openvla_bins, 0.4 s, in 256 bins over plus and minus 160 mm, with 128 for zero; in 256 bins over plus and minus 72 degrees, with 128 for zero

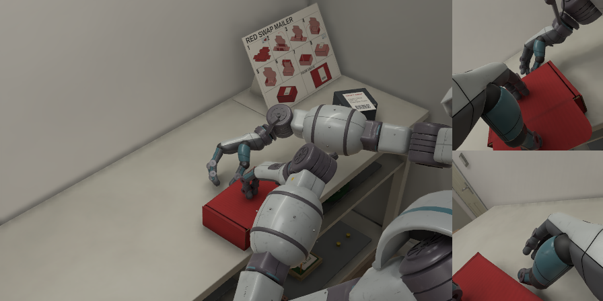R -4 87 1718, -26 93 -27, -95 -19 26, 30, tips 22 33 153, 30 83 155, 6 83 155. L 114 136 1588, -8 75 65, 76 47 -44, 86, tips 20 -4 153, 30 -110 155, 6 -111 154. Base. Camera 1154, 0 -80 -60

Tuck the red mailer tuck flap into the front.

128 128 128 128 128 128 64 128 128 128 128 128 128 128 128 128 123 133 137 142 118 142 184 128 128 128 128 128 128 128 128 128 128 128 128
